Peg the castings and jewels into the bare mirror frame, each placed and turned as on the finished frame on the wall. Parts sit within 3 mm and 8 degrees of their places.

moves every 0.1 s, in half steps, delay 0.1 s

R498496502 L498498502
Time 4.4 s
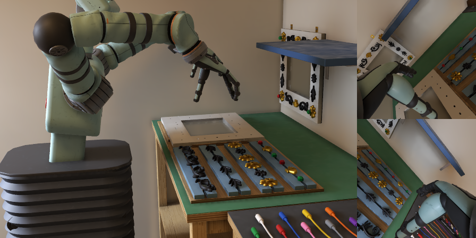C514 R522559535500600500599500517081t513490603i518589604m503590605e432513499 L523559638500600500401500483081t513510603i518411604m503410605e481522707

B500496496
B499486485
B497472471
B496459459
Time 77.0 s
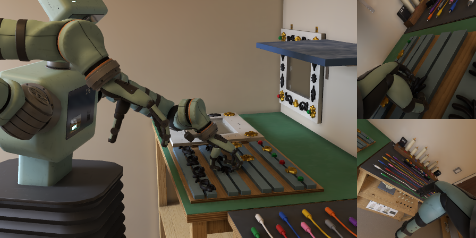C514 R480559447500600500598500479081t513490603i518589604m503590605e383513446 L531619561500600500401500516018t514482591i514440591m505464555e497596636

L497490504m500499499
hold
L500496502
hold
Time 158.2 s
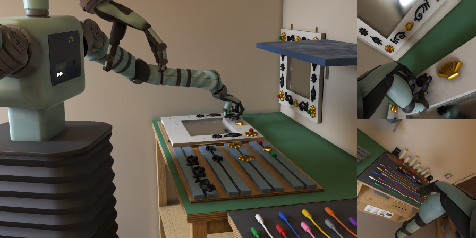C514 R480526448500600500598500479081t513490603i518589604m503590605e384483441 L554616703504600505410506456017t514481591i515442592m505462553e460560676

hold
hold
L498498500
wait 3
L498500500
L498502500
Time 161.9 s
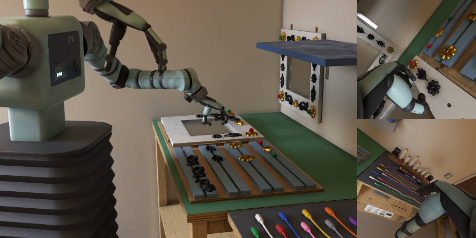C514 R480526448500600500598500479081t513490603i518589604m503590605e384484441 L530608643504600502400504500021t513484591i513437592m505463562e441566681

L457498389498524502500
L457496391500524502500
L457498391499524504500
L459498392498524502500
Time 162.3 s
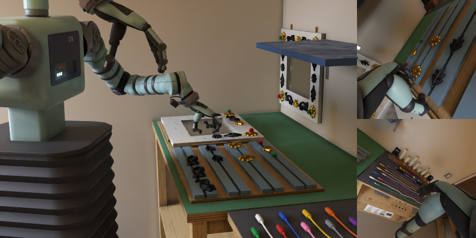C514 R480526447500600500598500479081t513490603i518589604m503590605e384484441 L519608616502600501402502521021t513484591i513437592m505463562e446573674

L458498394498524502500
L460506404500522502500
L467516420500520502500
L479524451498512502500
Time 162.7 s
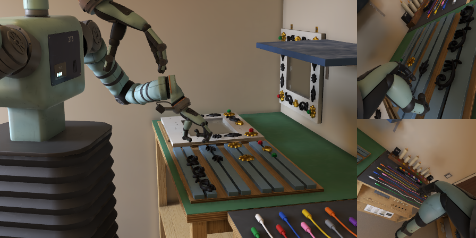C514 R480526447500600500598500479081t513490603i518589604m503590605e384484441 L510609594501600501407501537021t513484591i513437592m505463562e450580663

L489526482498506502500
L495516497
hold
hold
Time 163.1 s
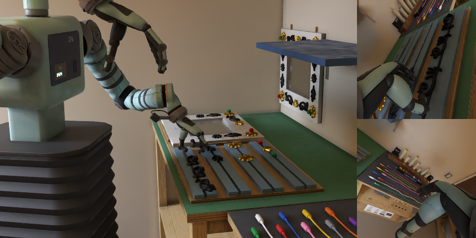C514 R480526447500600500598500479081t513490603i518589604m503590605e384484441 L508614589500600500409500541021t513484591i513437592m505463562e449582662

L500498502
L500500502
L500508502499500496500
L498516502498500491500
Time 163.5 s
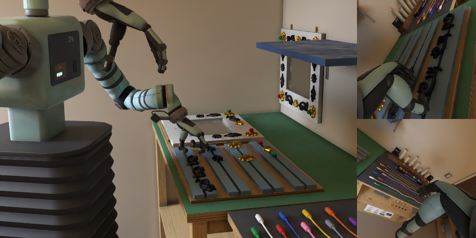C514 R480526447500600500598500479081t513490603i518589604m503590605e384484441 L508615589500600500409500541021t513484591i513437592m505463562e448582662

L498516502497500493500
L498514502
L498514502
L500510502
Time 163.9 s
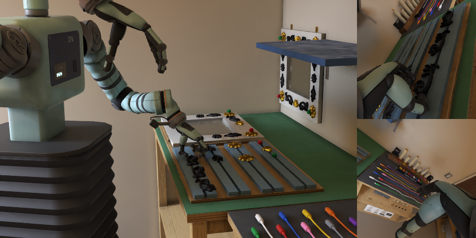C514 R480526447500600500598500479081t513490603i518589604m503590605e384484441 L508618589504600499409504541021t513484591i513437592m505463562e446583662

L500504502
hold
Lt501495501i501505500
hold
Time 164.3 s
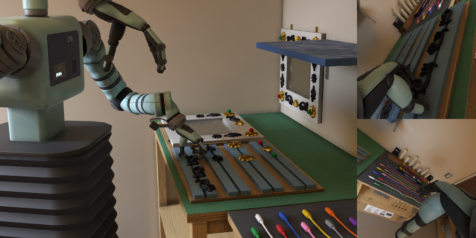C514 R480526447500600500598500479081t513490603i518589604m503590605e384484441 L508620589504600499409504541021t513484590i513437592m505463562e446583662

Li501506500
Lt500499500i500503499
Lt500494499i501507497m500500498
Lt501490497i502511494m500500497
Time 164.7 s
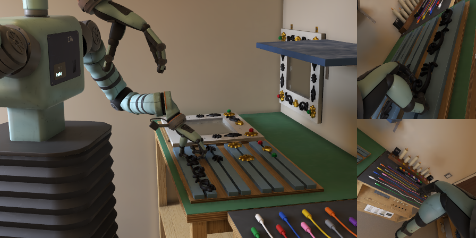C514 R480526447500600500598500479081t513490603i518589604m503590605e384484441 L508619589504600498409504541018t514483590i514440593m505463562e446583662

L500502500502500500500t501488497i502512494
L502500500503502507500t501487497i502513494m500500497
L502496500502504509500
Li502512495m500500497
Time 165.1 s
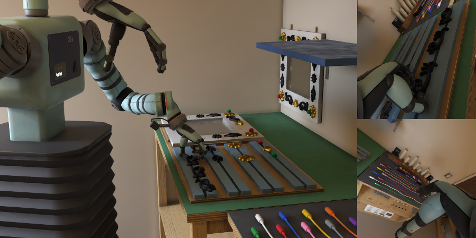C514 R480526447500600500598500479081t513490603i518589604m503590605e384484441 L509620589500600500409500542017t514482590i514441591m505463558e448582662

L500494502502500502500t501490497i502510496
L500492502t501491497i502509497m500500497
L500490502t500495498i501505499
L498490502m500500498
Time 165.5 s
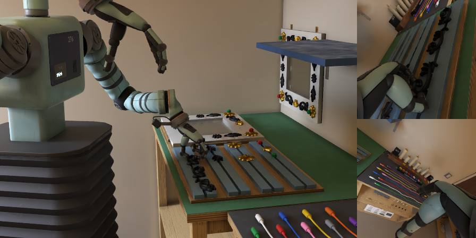C514 R480526447500600500598500479081t513490603i518589604m503590605e384484441 L509619589499600501409498542017t514482591i514441591m505463556e449582661

L498492502m500499498
hold
hold
hold
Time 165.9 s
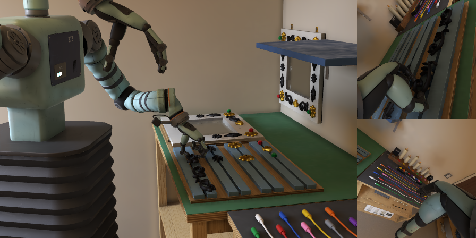C514 R480526447500600500598500479081t513490603i518589604m503590605e384484441 L509618589499600501409498542017t514481591i514441592m505462553e449582661

hold
hold
L500498502
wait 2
Lt500494498i501507498
hold
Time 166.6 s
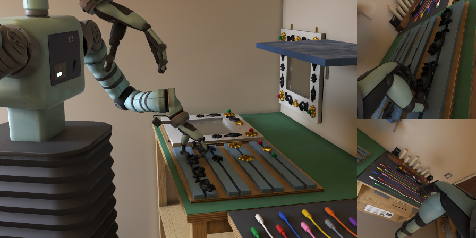C514 R480526447500600500598500479081t513490603i518589604m503590605e384484441 L509618589499600501409498542017t514481591i514441592m505462553e449582661

L498494502
L498478502
L502462509
L518452532500500498500
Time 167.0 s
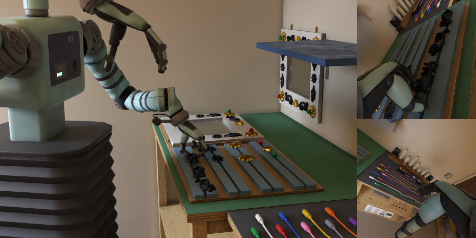C514 R480526447500600500598500479081t513490603i518589604m503590605e384484441 L509615589499600501409498542017t513481591i514441592m505462553e450581662

L535452560
L546470583
L553486599500500498500i501507497
L557494603t500492497i501508496
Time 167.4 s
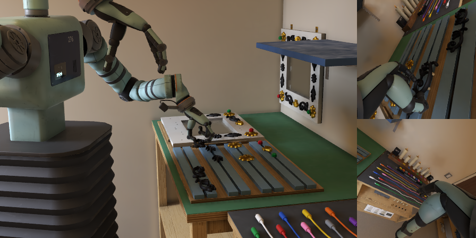C514 R480526447500600500598500479081t513490603i518589604m503590605e384484441 L516608601499600501409499542017t513481591i514441592m505462553e452574670

L559496602501498496500t501491497i502510496
L559496602t501490496
L557498601t501488496i502512495
L557498601503498496500t501487495i502513494
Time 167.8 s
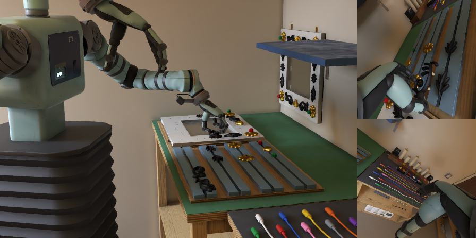C514 R480526447500600500598500479081t513490603i518589604m503590605e384484441 L532607626501600501409501542017t514481591i514441592m505462553e451562680

L557496601
L557496601
L557496601501500496500
L559496602e529498486
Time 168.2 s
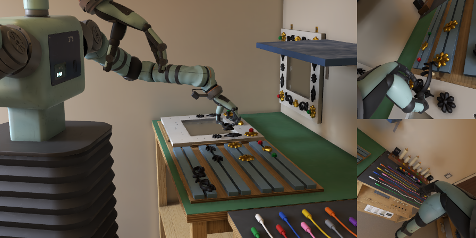C514 R480526448500600500598500479081t513490603i518589604m503590605e384484441 L543608646502600502409501541017t513481591i514441592m505462553e454557682

L557500599503498496500
L551510590
L544518574
L526526544502500498500
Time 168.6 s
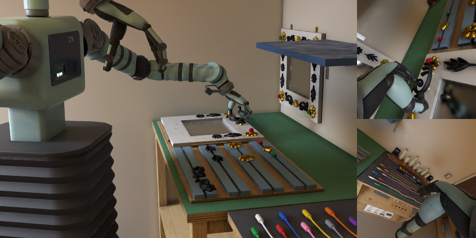C514 R480526448500600500598500479081t513490603i518589604m503590605e384484441 L557608667504600502409503540017t513481591i514441592m505462553e462557677

L507530516
L500518502
L498504500t501489496i502511496
Lt500493497i501508497
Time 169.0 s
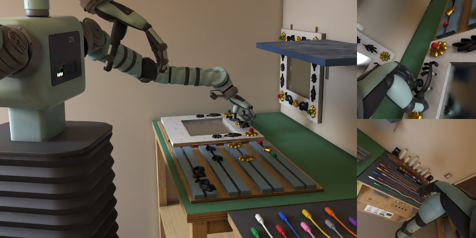C514 R480526448500600500598500479081t513490603i518589604m503590605e384483442 L560614674505600503409503540017t513481591i514441592m505462553e467558672

Lt500494498i501507498
hold
hold
L498496498
hold
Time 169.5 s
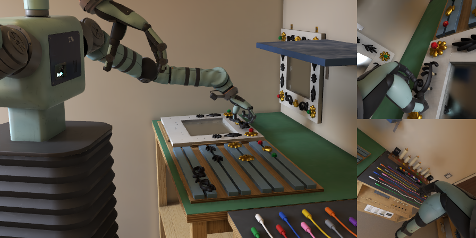C514 R480526448500600500598500479081t513490603i518589604m503590605e384483441 L561614673505600503409503541017t513481591i514441593m505462553e468558672

hold
L496498497500500498500
L496500497499498496500
L496500499499498496500
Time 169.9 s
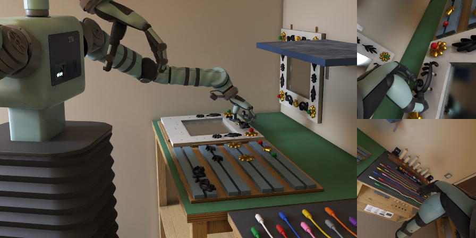C514 R480526448500600500598500479081t513490603i518589604m503590605e384483441 L561614673506600503409504540017t513481591i514441593m505462553e467559672

hold
hold
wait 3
L498498502
hold
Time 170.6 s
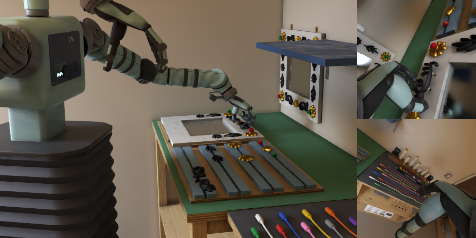C514 R480526448500600500598500479081t513490603i518589604m503590605e384483441 L560615673507600503408506540017t513481591i514441593m505462553e466559672

L498498500
L498500500
hold
hold
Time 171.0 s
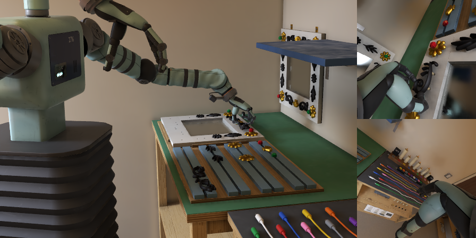C514 R480526448500600500598500479081t513490603i518589604m503590605e384483441 L560615673507600503408506540016t513481591i514442593m505462553e466559672

hold
L498496500t501495499i501505498
L498494500t501497500i500502500m500500501
L498492500m500500502
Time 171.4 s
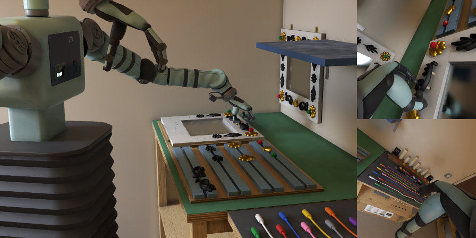C514 R480526448500600500598500479081t513490603i518589604m503590605e384484441 L560615673507600503408506540008t514476590i515448590m505462553e466559672

L498492500t501498500i500502500
Lt501497499i501503499
Lt500497501i500503501m500501508
Lt500502501i500503501
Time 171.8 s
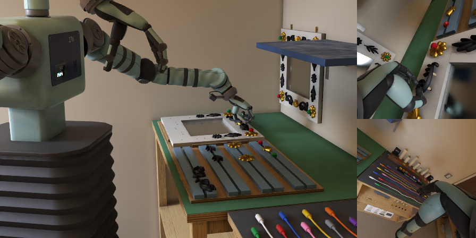C514 R480526448500600500598500479081t513490603i518589604m503590605e384483441 L560614673507600503408506540003t515473589i516451590m505463556e466559673

Li500503501
Li500504500
Lt500501500i500504500
L498496500i500504500
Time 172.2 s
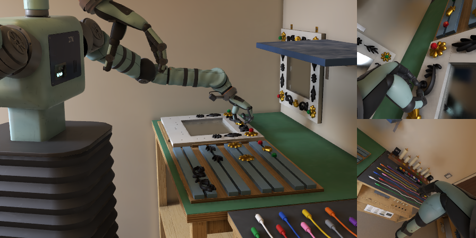C514 R480526448500600500598500479081t513490603i518589604m503590605e384484441 L560614673507600503408506540004t514475590i516454592m505464562e466559672

Lt501495498i501503498
L498494500t500497500i500502500
L498490500t500496500i500499500
L498486500t499504501i498488501
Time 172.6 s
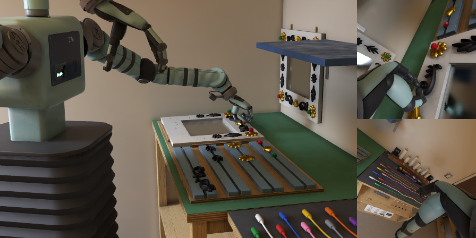C514 R480526448500600500598500479081t513490603i518589604m503590605e384483441 L560614673507600503408506540000t515472590i516457591m505464562e466559673

L498486502t499510500i498483500
L498484502t499512501i498484500
L498482500i499490500
L498482500t500504500
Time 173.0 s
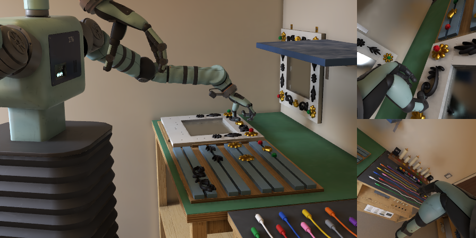C514 R480526448500600500598500479081t513490603i518589604m503590605e384483441 L560611673507600503408506540017t514482591i514440591m505463562e466558674

L498484500
L498488500
L498492500
hold
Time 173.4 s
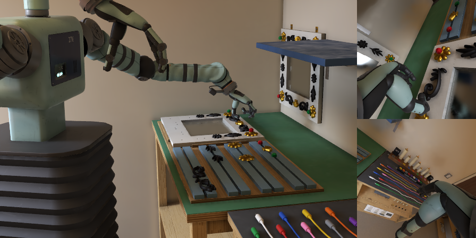C514 R480526448500600500598500479081t513490603i518589604m503590605e384483441 L560609673507600503408506540021t514484590i514437592m505463562e465557675

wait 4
L496496501
hold
hold
L496496497
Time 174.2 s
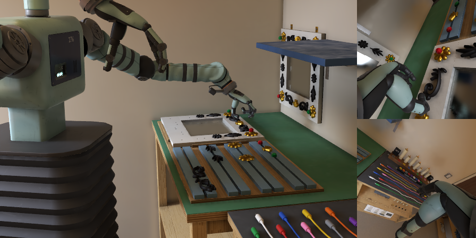C514 R480526448500600500598500479081t513490603i518589604m503590605e384483441 L560609673507600503408506540021t514484590i514437592m505463562e465557675

L491496484
L485494464
L473494440
L462496417500500502500
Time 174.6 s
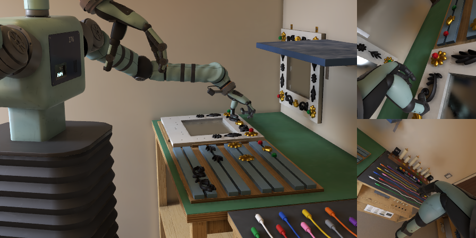C514 R480526448500600500598500479081t513490603i518589604m503590605e384483441 L558608668507600503408505540021t514484590i514437592m505463562e463557676

L455496401
L452496392497502504500
L451498388
L453498388
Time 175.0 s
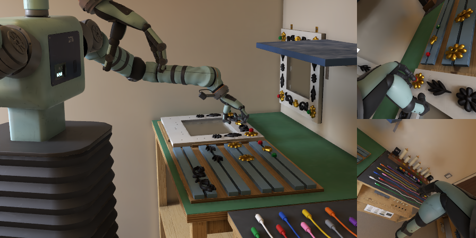C514 R480526448500600500598500479081t513490603i518589604m503590605e384484441 L548608646506600503408504540021t514484590i514437592m505463562e457558680

L453498390497500504500
L453498390e503536474
L453496390e505542466
L452496392500502502500e510540459
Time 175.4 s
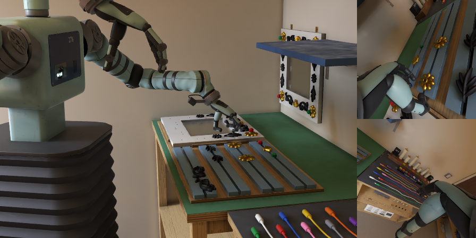C514 R480526447500600500598500479081t513490603i518589604m503590605e384484441 L537608622504600502408503540021t514484590i514437592m505463562e456564676

L452496392497502504500
L453498390
L452498392
L452498392499500504500
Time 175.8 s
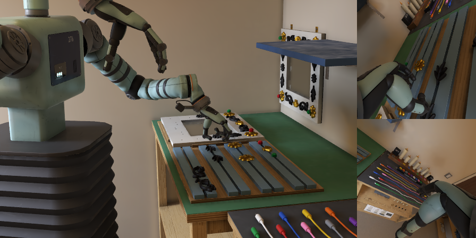C514 R480526447500600500598500479081t513490603i518589604m503590605e384483441 L527608597503600501409502540021t514484590i514437592m505463562e458573666

L452498392
L454500395500502502500
L457506401498502502500
L462514415
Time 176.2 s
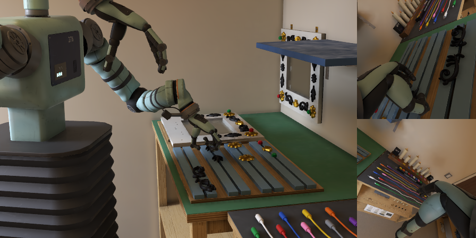C514 R480526447500600500598500479081t513490603i518589604m503590605e384483441 L517609574501600501409501541021t514484590i514437592m505463562e462582650

L476524448
L489528482
L496518499
L497506504
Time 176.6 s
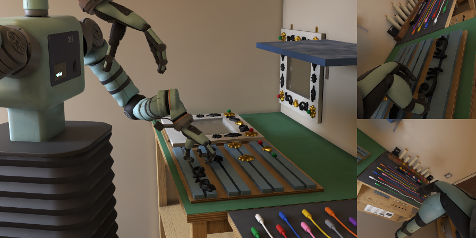C514 R480526447500600500598500479081t513490603i518589604m503590605e384483441 L512614564500600500409500541021t514484590i514437592m505463562e461586640

hold
hold
L500506502498500498500
L498514502497500493500
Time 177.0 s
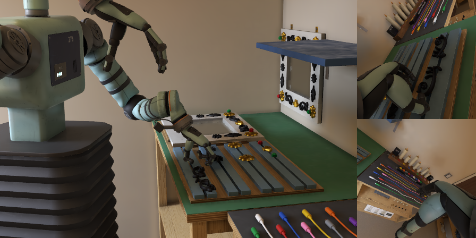C514 R480526447500600500598500479081t513490603i518589604m503590605e384483441 L512615564501600500409501541021t514484590i514437592m505463562e460587640

L497516504497500493500
L499514504
L499512504
L498510502
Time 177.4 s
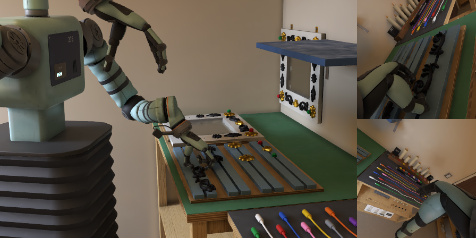C514 R480526447500600500598500479081t513490603i518589604m503590605e384483441 L512619564504600499409504541021t514484590i514437592m505463562e458587641

hold
L498502502
Lt501498501i500503500
Lt501496501i500505500
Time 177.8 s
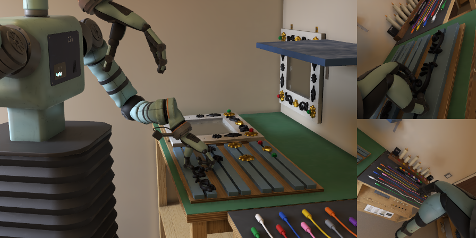C514 R480526447500600500598500479081t513490603i518589604m503590605e384484441 L512620564504600499409504541020t513483590i514438592m505463562e458587641

hold
Lt501497501i500501500
Lt501497500i501504498m500500499
Lt501493498i502509496m500500497
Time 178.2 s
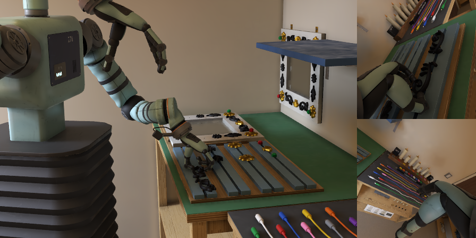C514 R480526447500600500598500479081t513490603i518589604m503590605e384484441 L512620564504600499409504541017t513482590i514440592m505463562e458587641

Lt501490497i502512495
L502500500501502504500m500500497
L502496500504504509500t501489497i502513495m500500497
L502496502503504507500
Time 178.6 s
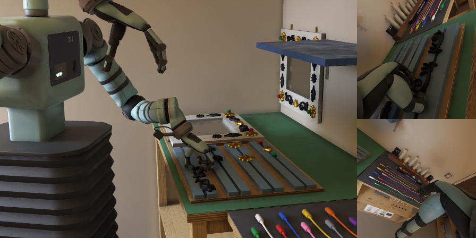C514 R480526447500600500598500479081t513490603i518589604m503590605e384484441 L512620564500600500409500542017t514481590i514441591m505463558e460587640

L500494502501502504500m500500497
L500492502
L500492502
L498490502m500500498
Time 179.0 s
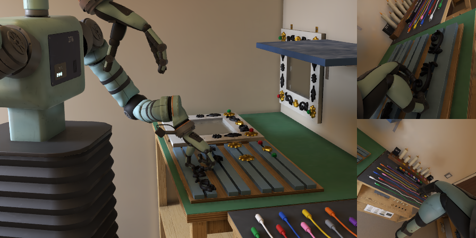C514 R480526447500600500598500479081t513490603i518589604m503590605e384483441 L513619564498600501410498543017t514482591i514441591m505463556e460586640

L498490502
hold
L500496502m500499498
hold
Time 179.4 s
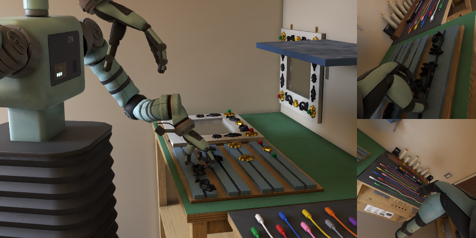C514 R480526447500600500598500479081t513490603i518589604m503590605e384483441 L513618564499600501410498543017t514482591i514441591m505463554e461586640

hold
hold
hold
L499498504
hold
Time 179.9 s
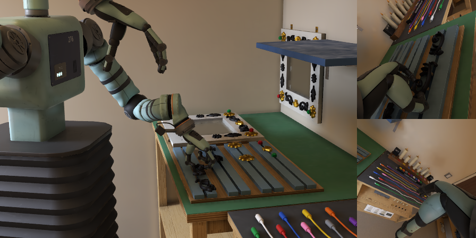C514 R480526447500600500598500479081t513490603i518589604m503590605e384483441 L513618564499600501410498543017t514482591i514441591m505462552e461586640

L499498504
hold
hold
L497478504
L496460509500504500500i502511496
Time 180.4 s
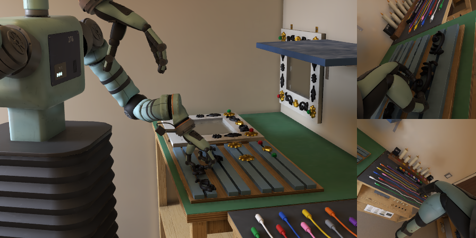C514 R480526447500600500598500479081t513490603i518589604m503590605e384483441 L513618564499600501410498543017t514481591i514441591m505462552e461586640

L492452539500526500500e515470556
L487454575500552500500
L479470602500570500500
L477488616500582500500
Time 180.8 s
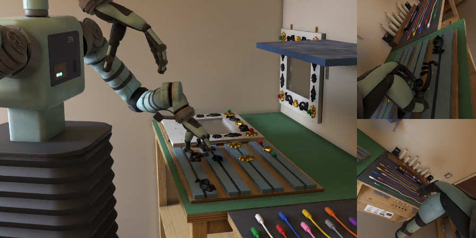C514 R480526447500600500598500479081t513490603i518589604m503590605e384483441 L511608575499600502424498565017t514481591i514441592m505462552e462575660

L475496622500586500500e472404617
L477496622500586500500e469412592
L478496620500586500500e474424566
L480496620500586500500e479440545
